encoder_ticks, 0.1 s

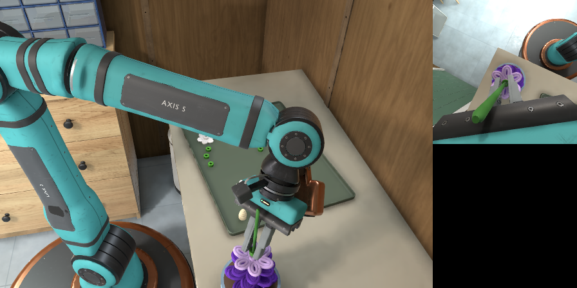R joints 38 -14 114 -23 91 -63, 335 -323 174, -37 -20 -91, -46 89 -1, 15. Camera 129 -660 785, 28 68 -67, 93 -38 -1
2479,1893,3341,1788,3078,1331,15

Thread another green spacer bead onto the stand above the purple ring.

2479,1893,3347,1789,3072,1333,14
